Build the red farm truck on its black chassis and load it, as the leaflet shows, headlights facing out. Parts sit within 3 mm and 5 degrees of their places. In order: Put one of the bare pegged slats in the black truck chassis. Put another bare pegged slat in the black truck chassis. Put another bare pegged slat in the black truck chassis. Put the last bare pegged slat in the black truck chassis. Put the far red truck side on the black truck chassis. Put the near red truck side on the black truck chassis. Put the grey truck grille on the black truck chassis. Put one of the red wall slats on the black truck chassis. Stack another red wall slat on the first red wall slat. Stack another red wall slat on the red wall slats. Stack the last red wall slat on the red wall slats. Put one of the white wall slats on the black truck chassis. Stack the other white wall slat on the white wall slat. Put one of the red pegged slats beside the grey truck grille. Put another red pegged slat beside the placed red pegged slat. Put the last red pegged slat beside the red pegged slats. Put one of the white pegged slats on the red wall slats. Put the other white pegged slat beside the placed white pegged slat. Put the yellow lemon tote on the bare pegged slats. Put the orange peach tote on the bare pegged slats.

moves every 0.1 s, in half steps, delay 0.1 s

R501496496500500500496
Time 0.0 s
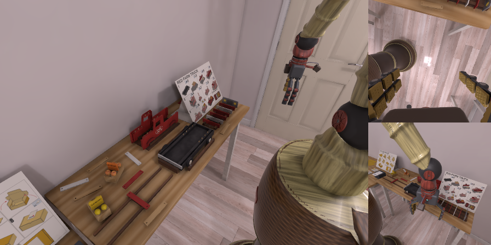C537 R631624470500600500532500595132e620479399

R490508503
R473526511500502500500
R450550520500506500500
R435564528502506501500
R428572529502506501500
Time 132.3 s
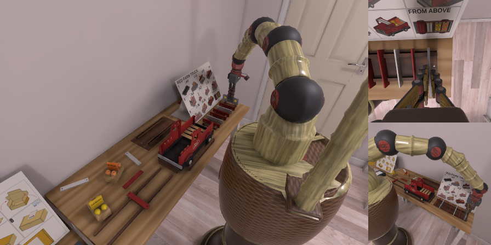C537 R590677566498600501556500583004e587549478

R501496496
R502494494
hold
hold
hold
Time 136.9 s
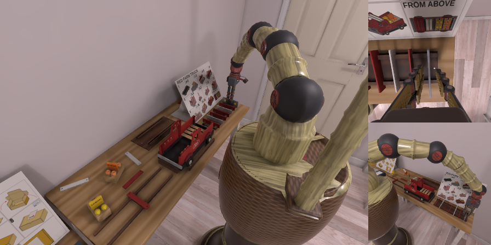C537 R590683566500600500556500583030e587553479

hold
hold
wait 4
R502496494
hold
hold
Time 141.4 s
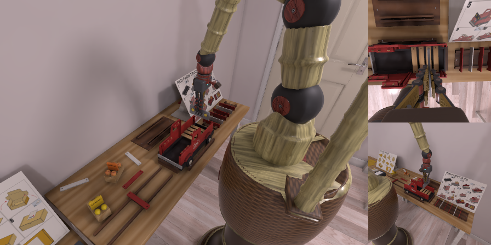C537 R522643470497600504556499583004e552484421

R433470403
R431476403
R431488403
R431502403499500502500
R435524404
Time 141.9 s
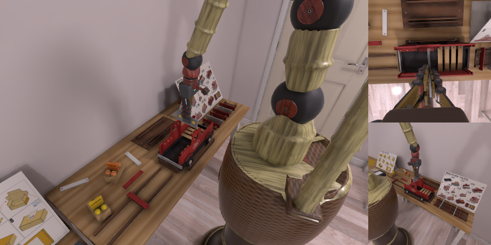C537 R505639446496600504556499583004e545479407

R437542409499500504500
R439554414
R443556422
R458550440
R474542461
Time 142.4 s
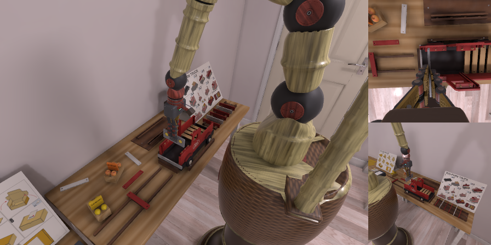C537 R491652426495600504556499583004e530487402

R487524483
R498508495
hold
hold
hold
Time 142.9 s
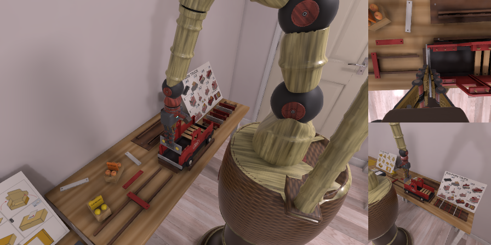C537 R489655423494600504556500583004e528489402

hold
hold
R501498503
R501498504
hold
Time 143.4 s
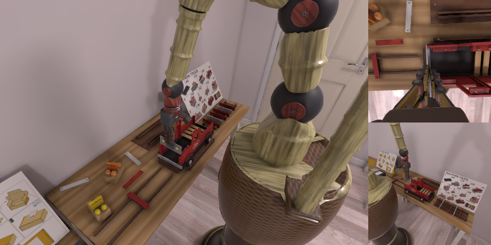C537 R489655424494600504556500583004e527489402

R502498501502500501500
hold
hold
R502502501
R503508503
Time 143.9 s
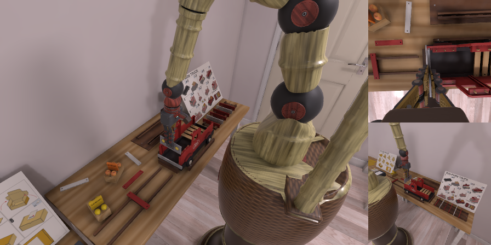C537 R489656424494600505556499583004e527489402

R503510503
R501508503499500502500
R504504499
R508502496
R506506496499500497500
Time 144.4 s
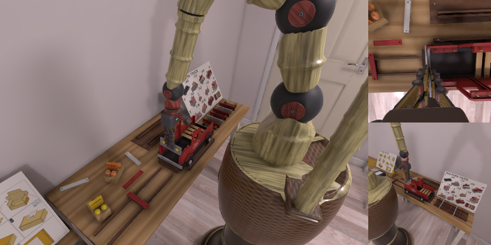C537 R489658424494600504556500583004e526491403

R503512499498500495500
R497516503495500492500
R494520506493500491500
R496532505
R501542503
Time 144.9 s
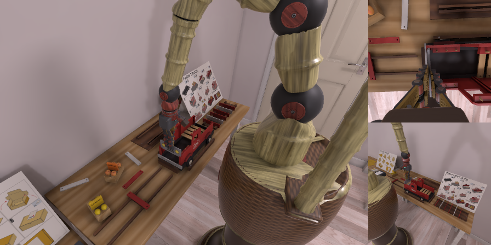C537 R488664425500600500556500583004e520496407

R504542499500500500500
R503536499
R501526498
R503518499
R503508499
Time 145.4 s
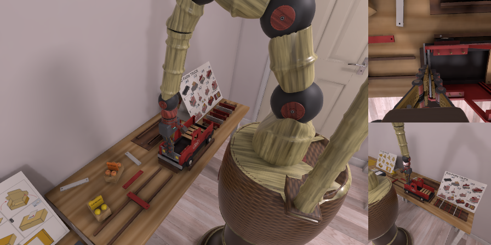C537 R488673425500600500556500583004e516503410

hold
hold
R502500501500500500516
hold
hold
hold
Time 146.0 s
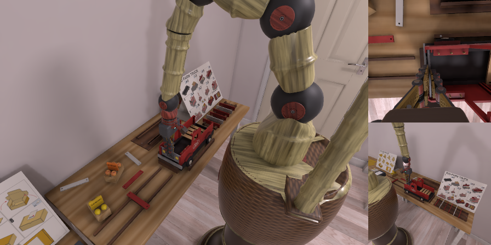C537 R488673425500600500556500583007e515504410

R503500499
hold
hold
hold
hold
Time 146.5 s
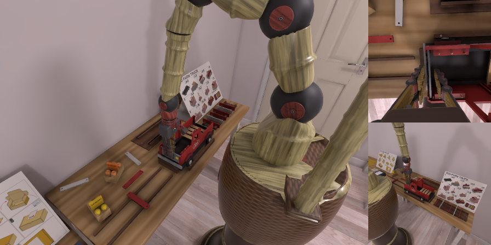C537 R489673425500600500556500583022e515504410

hold
R502474501
R505452504
R517438523
R538444543
R553452570
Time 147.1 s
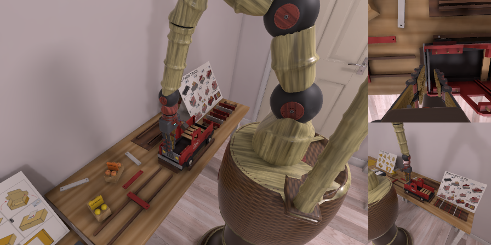C537 R492663429500600500556500583022e523496409

R565462585
R569470593
R570474593
R570480593
R570488593
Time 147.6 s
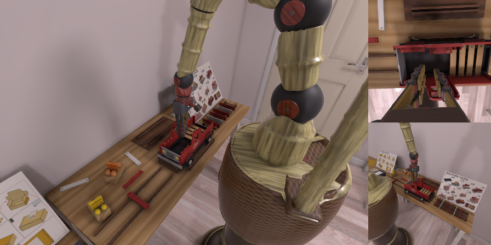C537 R506657449499600499556501583022e538491420

R571506592
R571522592
R570534589
R568536588
R568536588
